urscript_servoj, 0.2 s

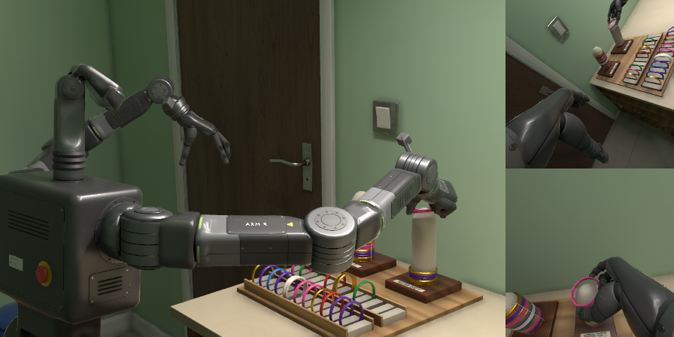R joints 91 52 -64 56 -97 51 -133, 721 -423 217, 38 57 -73, 84 -55 1, 42, tips 15 8 124, 15 85 126, 7 45 63, -10 43 56, -22 42 51. L joints 105 39 -66 84 92 -83 4, 565 154 295, 0 0 -100, -73 68 0, 96, tips 15 12 123, 21 -106 124, 4 -106 125, -13 -107 122, -28 -104 102. Torso joints 216. Base. Camera -743 -1186 691, 73 65 -22, 66 -75 -3
servoj([1.5867, 0.9132, -1.1250, 0.9814, -1.6924, 0.8926, -2.3174]) # right
rq_move(143) # right
set_thumb([0.015, 0.008, 0.124]) # right
set_index([0.015, 0.085, 0.126]) # right
set_middle([0.007, 0.045, 0.063]) # right
set_ring([-0.010, 0.043, 0.056]) # right
set_little([-0.022, 0.042, 0.051]) # right
servoj([1.8379, 0.6866, -1.1483, 1.4696, 1.5972, -1.4456, 0.0727]) # left
rq_move(0) # left
set_thumb([0.015, 0.012, 0.123]) # left
set_index([0.021, -0.106, 0.124]) # left
set_middle([0.004, -0.106, 0.125]) # left
set_ring([-0.013, -0.107, 0.122]) # left
set_little([-0.028, -0.104, 0.102]) # left
set_torso([0.216])
set_base([0.000, 0.000, 0.0000])

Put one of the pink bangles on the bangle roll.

servoj([1.5130, 0.9406, -1.0869, 1.0026, -1.6270, 0.8134, -2.3478]) # right
rq_move(183) # right
set_thumb([0.016, 0.020, 0.124]) # right
set_index([0.016, 0.073, 0.125]) # right
set_ring([-0.011, 0.043, 0.055]) # right
set_little([-0.021, 0.041, 0.051]) # right
set_base([0.000, 0.000, 0.0002])
